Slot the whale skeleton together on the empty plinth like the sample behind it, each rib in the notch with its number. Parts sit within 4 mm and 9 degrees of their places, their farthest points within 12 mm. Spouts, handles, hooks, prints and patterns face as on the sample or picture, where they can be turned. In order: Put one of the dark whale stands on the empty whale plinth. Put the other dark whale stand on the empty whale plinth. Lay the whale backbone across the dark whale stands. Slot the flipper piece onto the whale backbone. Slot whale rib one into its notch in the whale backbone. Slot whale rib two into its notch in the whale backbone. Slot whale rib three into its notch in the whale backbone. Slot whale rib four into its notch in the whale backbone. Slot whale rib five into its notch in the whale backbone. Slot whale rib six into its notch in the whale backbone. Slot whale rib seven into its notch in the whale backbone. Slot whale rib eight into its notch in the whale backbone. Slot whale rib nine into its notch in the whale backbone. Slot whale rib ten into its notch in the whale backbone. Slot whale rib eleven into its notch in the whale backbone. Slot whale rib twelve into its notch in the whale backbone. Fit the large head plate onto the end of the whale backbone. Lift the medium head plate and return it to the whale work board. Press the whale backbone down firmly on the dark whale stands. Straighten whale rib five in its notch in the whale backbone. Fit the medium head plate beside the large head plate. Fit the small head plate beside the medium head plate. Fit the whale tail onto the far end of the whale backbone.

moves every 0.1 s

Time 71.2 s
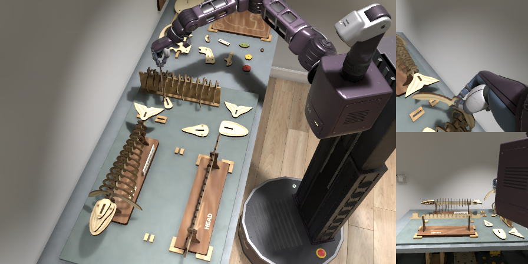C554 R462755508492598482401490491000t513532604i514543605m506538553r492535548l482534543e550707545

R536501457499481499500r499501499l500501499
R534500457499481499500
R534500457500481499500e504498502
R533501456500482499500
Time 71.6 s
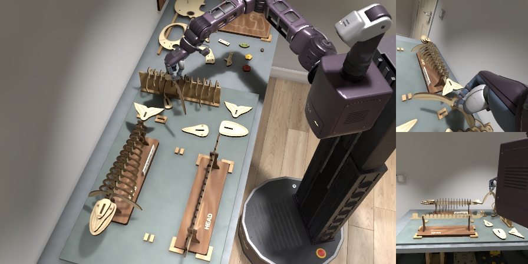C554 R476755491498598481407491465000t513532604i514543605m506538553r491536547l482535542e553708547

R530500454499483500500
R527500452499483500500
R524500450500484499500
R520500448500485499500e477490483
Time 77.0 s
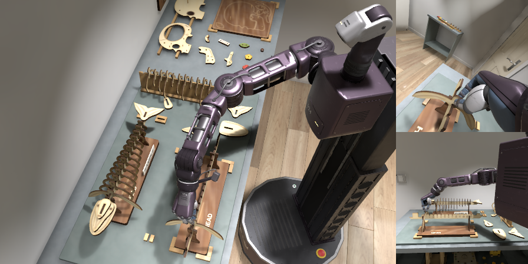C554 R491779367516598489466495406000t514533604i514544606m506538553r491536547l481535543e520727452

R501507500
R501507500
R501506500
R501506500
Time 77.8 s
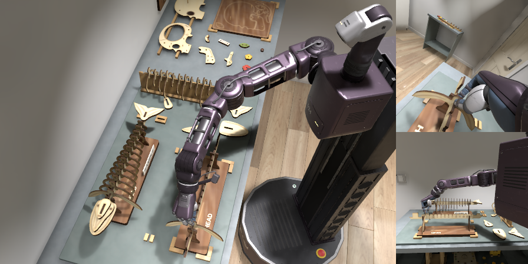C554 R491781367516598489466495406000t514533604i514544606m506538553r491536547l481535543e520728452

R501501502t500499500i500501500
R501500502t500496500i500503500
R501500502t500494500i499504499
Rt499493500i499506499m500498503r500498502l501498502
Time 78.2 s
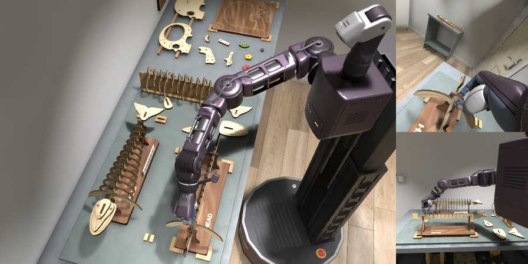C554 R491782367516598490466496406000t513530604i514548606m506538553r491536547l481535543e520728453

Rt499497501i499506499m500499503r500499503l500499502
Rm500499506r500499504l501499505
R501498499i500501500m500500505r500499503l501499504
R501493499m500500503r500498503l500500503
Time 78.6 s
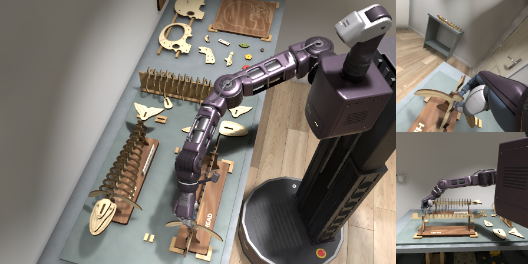C554 R491782367516598490466496406006t513527605i513553605m506536558r491535551l482533547e520728453

R502485500m500500502r500498503
R502474506500501500500m500500502l500500502
R502468514500503500500r500500502
R503475530500505500500m500500502
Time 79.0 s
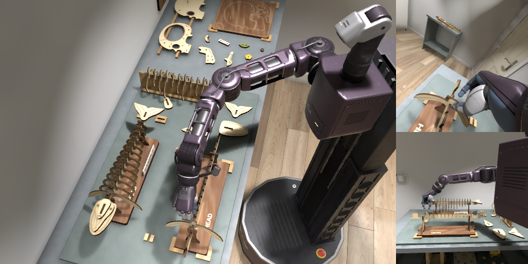C554 R491772370516598489465496407005t512527605i513552605m506536561r491533554l482533549e517722457

R506489545500507500500
R507497554499509500500r500501501
R507499556499509500500e496485559
R508499554500509500500
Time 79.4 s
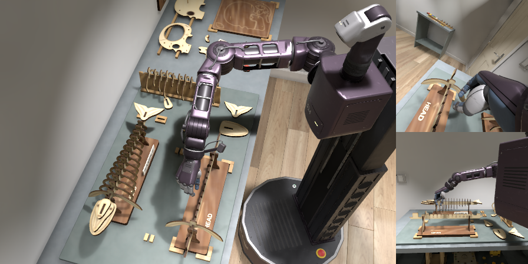C554 R493769390514598486454494412005t512527605i513552605m506536562r492534555l482533550e514715481

R508500554500509500500
R507500554500509500500
R507500554500509500500
R507499554500509500500
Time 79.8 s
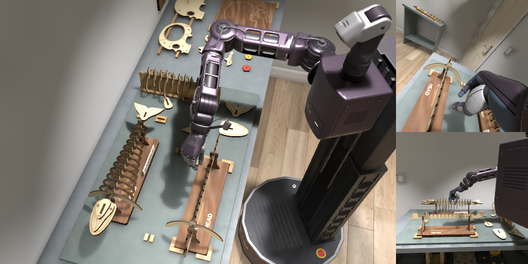C554 R496769413511598484442493419005t512527605i513552605m506536562r492534555l482533550e518713504

R507499554500509500500e521498549
R507500554500509500500
R507500554500509501500
R507500553501509501500
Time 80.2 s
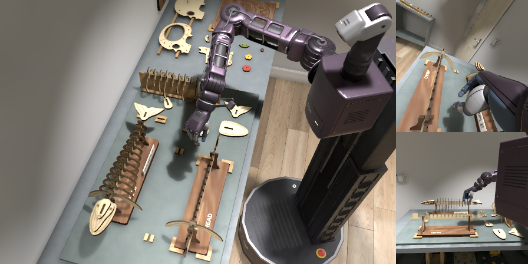C554 R498769436508598482432492427005t512527605i513552605m506536562r492534555l482533550e528714524

R507499553501509500500
R507499553500510500500
R506500554500511500500
R506500553500513500500
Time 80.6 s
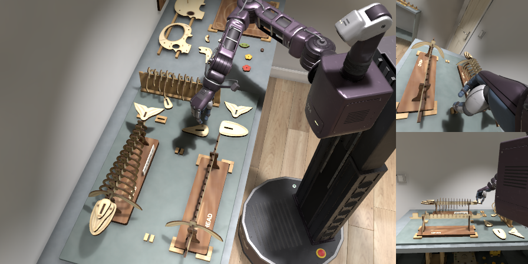C554 R500769459504598481422491438005t512527605i513552605m506536562r492534555l482533550e545715541

R505501552500516500500
R504502549500518500500
R503502545501519500500
R502502540501519500500
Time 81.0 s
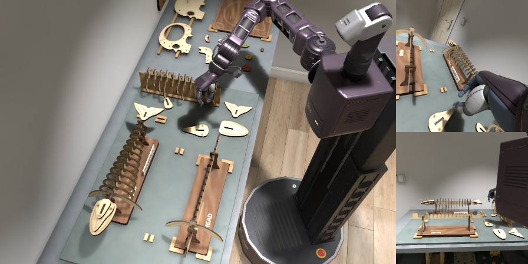C554 R502769480499598480409491459005t512527605i513552605m506536562r492534555l482533550e563716551

R501502537500519500500
R501502534500520500500
R501503533500520500500e524503505
R501503533501520500500e522504504
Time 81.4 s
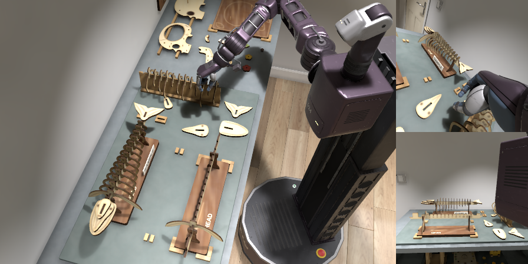C554 R502770493494598481402491483005t512527605i513552605m506536562r492534555l482533550e574716555

R500503534501519500500e522505503
R500502534500520500500
R501503533500520500500
R501506532501519500500
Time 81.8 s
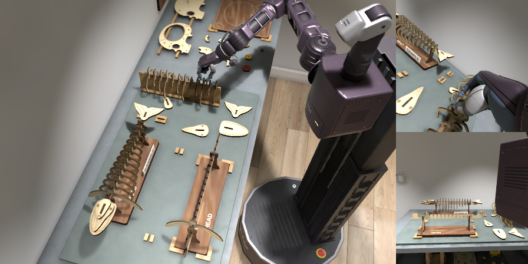C554 R502771510488598483402491515005t512527605i513552605m506536562r492534555l482533550e582717556

R501509528501516500500
R500517518500511500500
R500524508
R500524501
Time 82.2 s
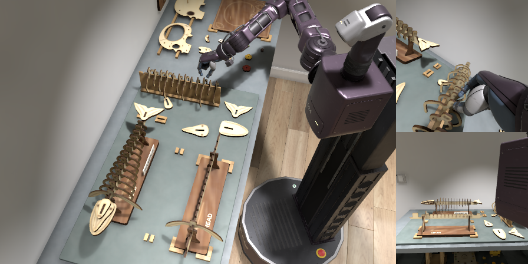C554 R503778519486598485405491531005t512527605i513552605m506536562r492534555l482533550e583718556

R500518499
R500509498
R500503499500501500500
R500500499
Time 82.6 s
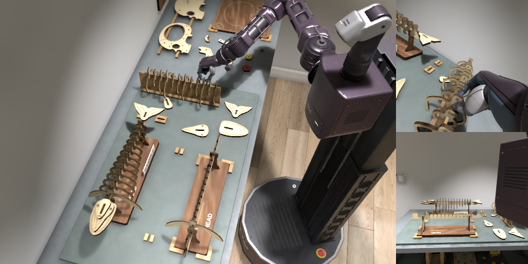C554 R502783519486598485405491531005t512527605i513552605m506536562r492534555l482533550e581718556

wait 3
R500499498
hold
R499500498
hold
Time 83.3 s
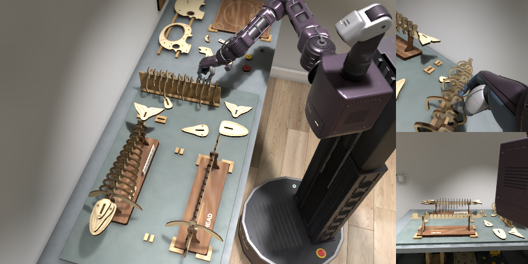C554 R502783518486598485406491531005t512527605i513552605m506536562r492534555l482533550e581718556

hold
hold
R500499500t500506499i500496500
R499500500
R499500500t500506500
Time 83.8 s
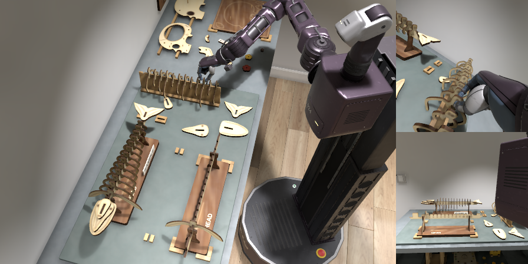C554 R502783519486598486406491532000t512530604i513550605m506536562r492534555l482533550e581718556

Rt500504500i500496500
Rt500504500i500496500
Rt500504500
Rt500503499
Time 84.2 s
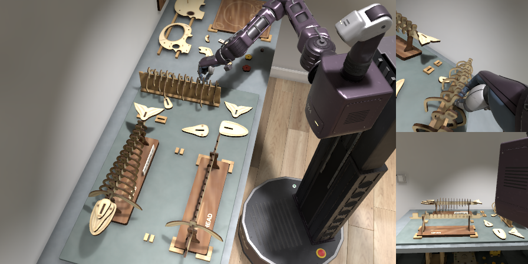C554 R502783519486598486406491531000t513533605i513548606m506536562r492534555l482533550e581718556

R500499499t501508497i501493497m500500499r500500498l501500499
R500494499t501511495i502489495m500500497l501500498
R500487499r500500497
R500478499t501511496i502489496m500500497l501500498
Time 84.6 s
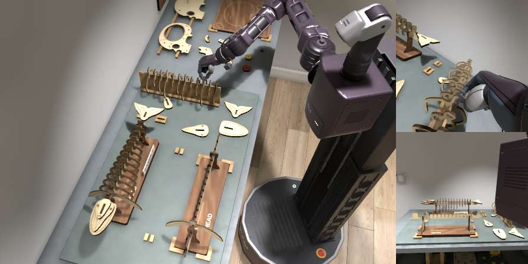C554 R502781519486598486406491532000t512535604i514546605m506536560r492534554l482533548e582718556

R500469499m500500497r500500498l500500498
R500460499r500500498
R500452498e508501500
R500448496500498500500m500500497r500500498l500500498e505502500
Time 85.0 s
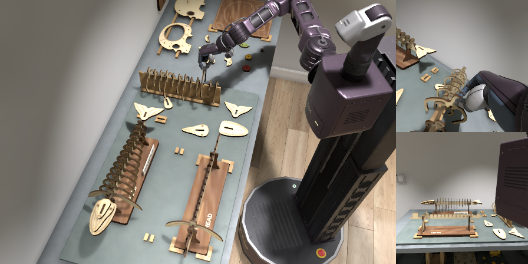C554 R502765519486598486406491532000t512535604i514546605m506536557r492534551l482533547e586717557

R500450492500496500500
R500464482501490500500
R499479471501485500500t502511496m500501498r500501498l501501498
R499491465500481499500
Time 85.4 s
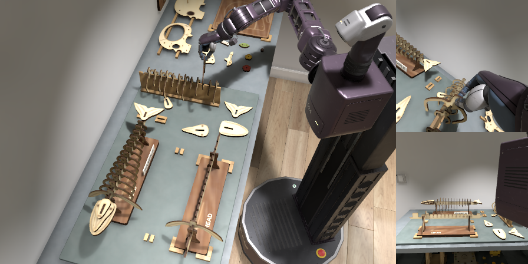C554 R502749512488598485402491519000t512535604i514546605m506537554r492534550l482533545e583716556

R499497464500481500500
R499500465500481500500
R499501465500480500500r500501499l499501499
R499500465499481500500
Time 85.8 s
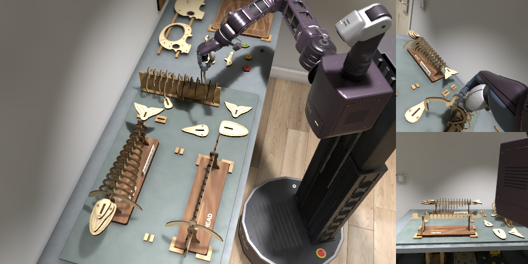C554 R502749498493598482401491491000t513535604i514546605m506537553r492535548l482534543e576715555

R500500464499481500500
R500500464500481500500
R500500464500481500500
R499499461500481500500
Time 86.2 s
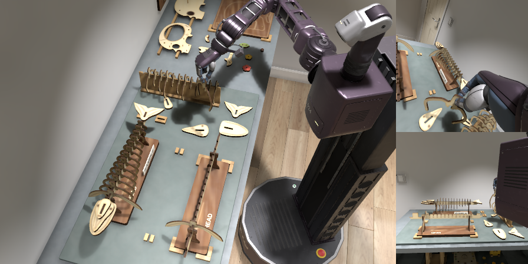C554 R502749483498598481407491464000t513535604i514546605m506537553r492535547l481535543e566713553

R499499457500481500500
R499500452500481500500
R500500449500482500500e461491477
R500500447500483500500
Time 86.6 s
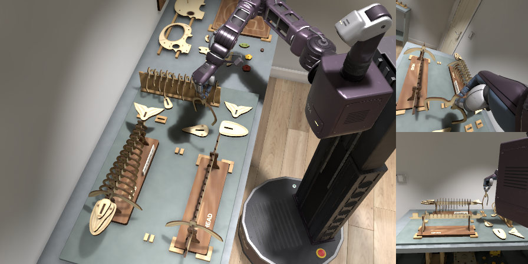C554 R501749464504598481420491440000t513535604i514546605m506537553r492535547l481535543e551711545

R500499447500485500500
R500500445499486500500
R500500445499487500500
R500500446500488500500e466493460
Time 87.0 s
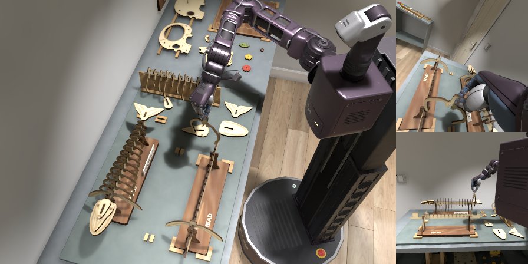C554 R501749442508598482434492425000t513535604i514546605m506537553r492535547l481535543e534708531

R500499446500488500500
R500499446500488500500
R500499446500488500500
R500499446500488500500
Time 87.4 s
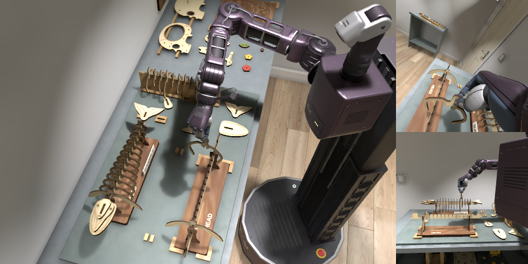C554 R501749420512598485449493415000t513535604i514546605m506537553r492535547l481535543e521707512

R500500446499488500500
R499503447499489500500e486503452
R498507449500490501500
R496514455500493501500
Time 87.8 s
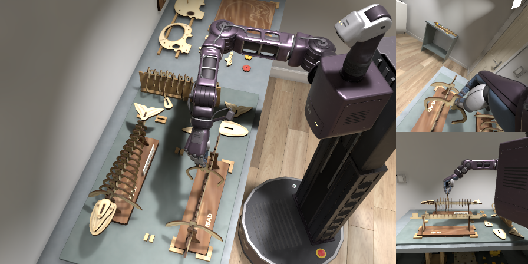C554 R500750398514598487463493407000t513535604i514546605m506537553r492535547l481535543e515708491

R493521459500496501500
R491526464
R491529466
R491529469
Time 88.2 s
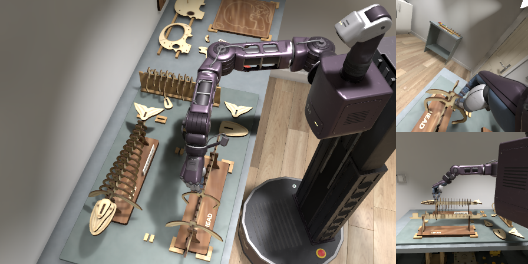C554 R496760382515598487467493406000t513535604i514546605m506537553r492535547l481535543e514716474

R491527472
R493521479
R496514486
R498506494
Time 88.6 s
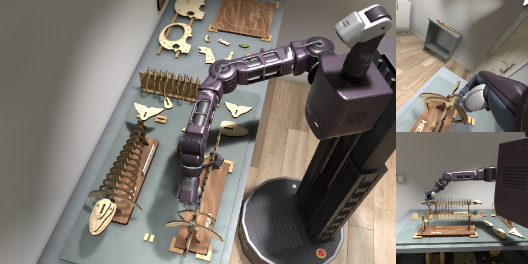C554 R493769372515598487467493406000t513535604i514546605m506537553r492535547l481535543e516722463

hold
hold
hold
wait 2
R502500500
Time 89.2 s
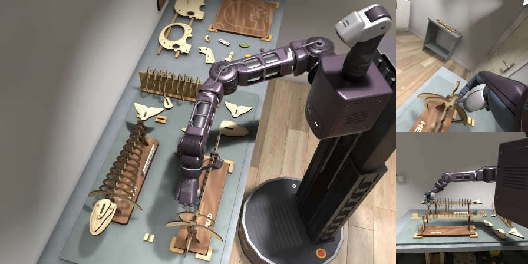C554 R493770372514598487467492406000t513535604i514546605m506537553r492535547l481535543e516723462

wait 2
R501499500
hold
Rt503511496r499501499
R501501502499500500500
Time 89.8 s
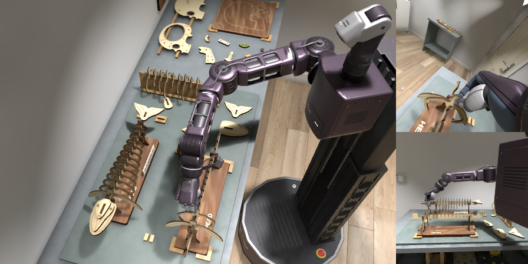C554 R493770372514598487467492406000t513535604i514546605m506537553r492536547l481535543e516723462

R500503503
R500503502499500500500
R501502501
R502502500e499498499
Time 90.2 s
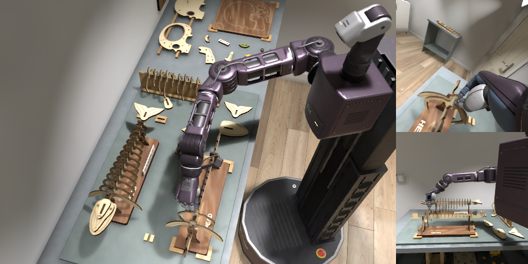C554 R493771373514598486467491406000t513535604i514546605m506537553r491536547l481535543e516724464

R501504499
R501504499
R501505500
R501506500
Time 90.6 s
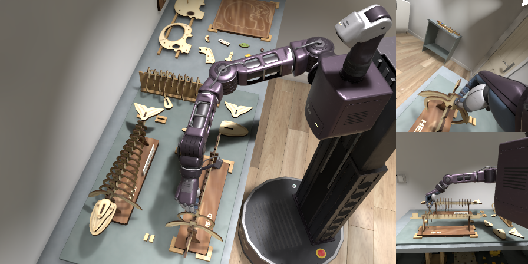C554 R493773373514598486467491406000t513535604i514546605m506537553r491536547l481535543e516724464

R501506500
R502504500
hold
hold
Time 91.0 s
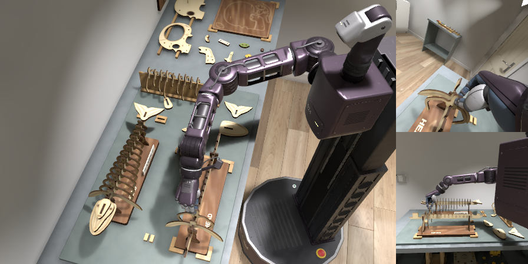C554 R493774373514598485467491406000t513535604i514546605m506537553r491536547l481535543e516725464

hold
R501504499501499499500t502516493i502484493
R501506499t502518492i503482492
R501506499501499499500i501481491
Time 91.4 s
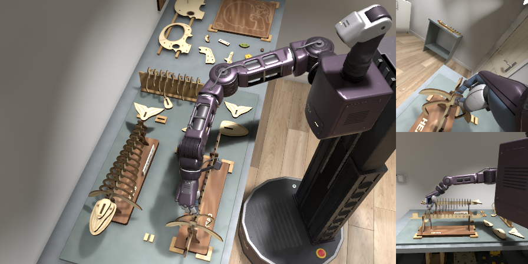C554 R493775373515598486467492406000t513536604i519545605m506537553r491536547l481535543e516726463

R501506499t503517493i496481490
R501508499t506517493i500481491
R501508500
R500508500
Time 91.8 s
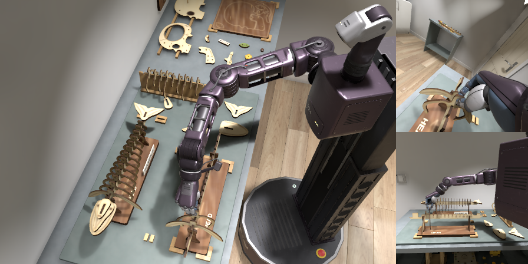C554 R493776373516598486468492406000t511536604i515546605m506537553r491536547l481535543e517727462

R500509500
R501509500t508518492i503482491
R501508500
hold
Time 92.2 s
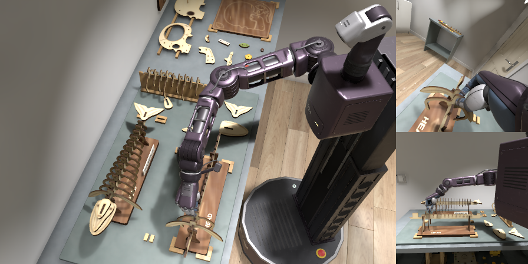C554 R493778373516598486468492406000t512536604i514546605m506537553r491536547l481535543e517728462

hold
hold
hold
R501504499502502501500t508520491i504480491
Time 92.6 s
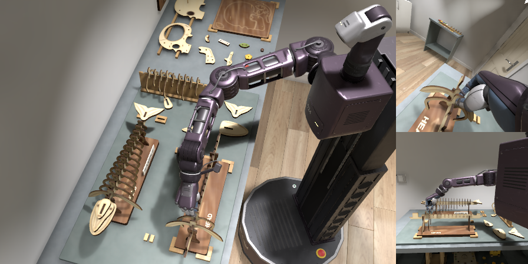C554 R493779373516598487467492406000t512536604i514546605m506537553r491536547l481535543e517728462

R502505499503503501500i504480490
R502504499502503501500t508521490
hold
hold
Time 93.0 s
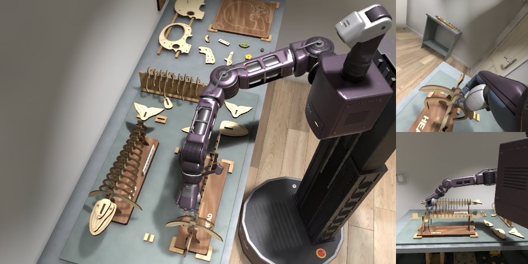C554 R493779373514598488464494407000t512536604i514546605m506537553r491536547l481535543e517727462

R501503499501500500500
hold
hold
R502503500t506516493i502484493
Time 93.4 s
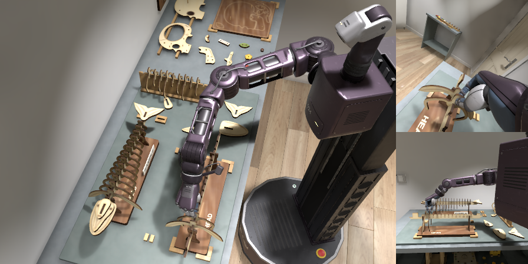C554 R493779373514598488464494407000t512536604i514546605m506537553r491536547l481535543e517727461

R502502501t502505498i500495498
Rt500499500i500501500
R503501501t499496500i497503500
R502500501t499495500i499504499
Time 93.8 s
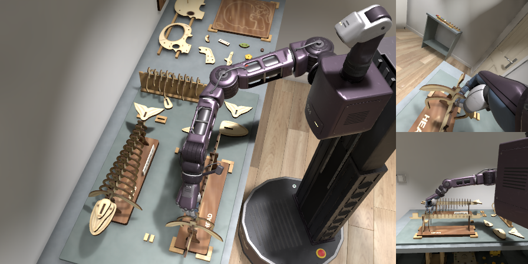C554 R493780373514598489464494407000t512534604i515549606m506537553r491536547l481535543e517727462

Ri499503499
Rt500497500
Ri499501500
R501499500t500497500i499499500m500499503r500499503l500499503
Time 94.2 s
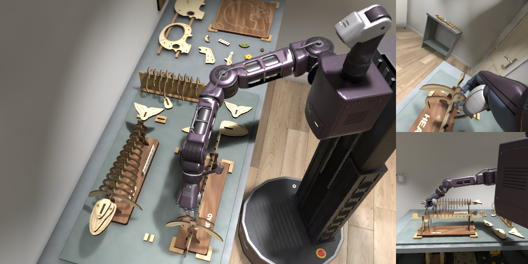C554 R493780373514598489464494407002t512530604i514552605m506537553r491536547l481535543e517727462

R501494500i499500500m500500505
R501486501t500497500m500499505r500498506l501498505
R501477508500501500500
R501472518500503500500e494479523
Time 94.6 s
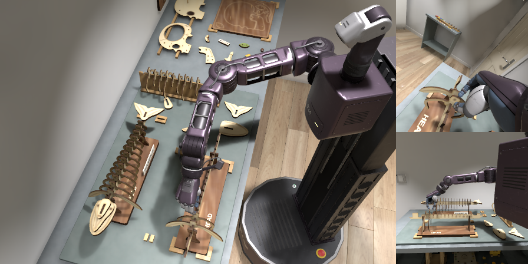C554 R493773376514598489463494407005t512527604i513552605m506536558r491534553l482533548e516724464

R501480533500506500500i500499500m499500502r500500502l500500501e493480536
R500491547500508500500t501500501l500500501e495485549
R500499553500508500500r500500502l500500501e499491555
R500499554499508500500m500500502l501500501e502492553
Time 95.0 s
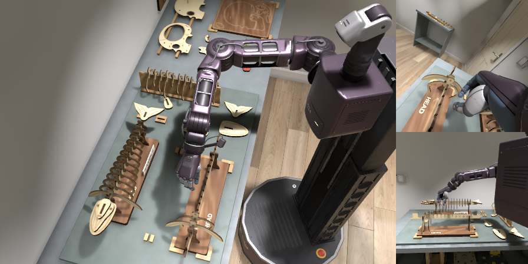C554 R492769395512598486453494412005t512527605i513551605m505536560r491534554l482533549e514717483

R501499553500509500500l501500501
R500499554500509500500m500500502
R500498553500509500500l500500501
R500500553500509500500
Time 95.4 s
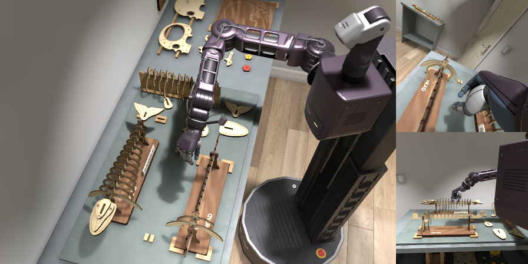C554 R492769418510598484442492419004t513527605i513551605m505536562r491534555l482533550e518716505

R500499552500509500500
R500499552500509500500e523497544
R500499552500508500500e526495543
R500499553500509500500
